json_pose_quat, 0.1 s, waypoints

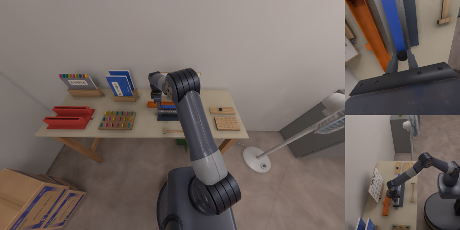R 589 250 107, 0 0 -100, -100 -5 0, 26. Base. Head 0 52. Camera 17 154 723, 62 0 -79, 0 -100 0
{"arm": {"position": [0.589, 0.250, 0.107], "rotation": [0.002, 0.725, -0.689, -0.002], "gripper": 0.026}, "base": [0.000, 0.000, 0.000], "head": [-0.001, 0.907]}

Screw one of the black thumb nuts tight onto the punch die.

{"arm": {"position": [0.589, 0.251, 0.108], "rotation": [0.002, 0.723, -0.691, -0.002], "gripper": 0.036}, "base": [0.000, 0.001, -0.001], "head": [-0.003, 0.907]}
